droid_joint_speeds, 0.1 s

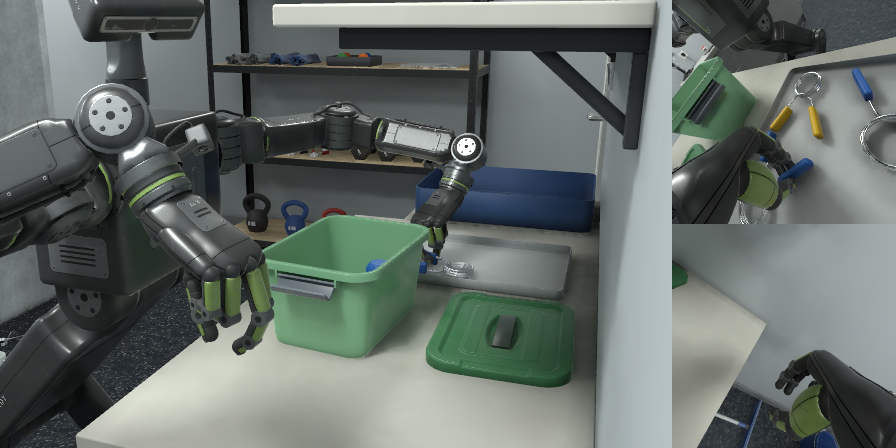R joints 128 88 -101 124 -98 85 -139, 393 -374 197, 0 0 -100, 100 -10 0, 24, tips 15 27 124, 23 66 126, 6 66 125, -10 40 66, -22 39 59. L joints 91 68 -99 75 122 -97 -120, 412 426 24, 9 4 -100, 58 81 8, 5, tips 15 -35 124, 24 -56 125, 7 -56 125, -10 -42 56, -22 -42 51. Torso joints 354. Base. Camera 711 -925 487, -34 90 -28, 94 35 0

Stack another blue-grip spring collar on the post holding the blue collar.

[0.00, 0.00, 0.00, 0.00, 0.00, 0.00, 0.00, 0.74, 0.000, 0.000, 0.000, 0.000, 0.000, 0.000, 0.000, 0.000, 0.000, 0.000, 0.000, 0.000, 0.000, 0.000, 0.000, 0.20, 0.03, 0.16, 0.09, 0.01, -0.28, 0.23, 1.00, 0.000, 0.000, 0.000, 0.000, 0.000, 0.000, 0.000, 0.000, 0.000, 0.000, 0.000, 0.000, 0.000, 0.000, 0.000, 0.000, 0.000, 0.000, 0.00]
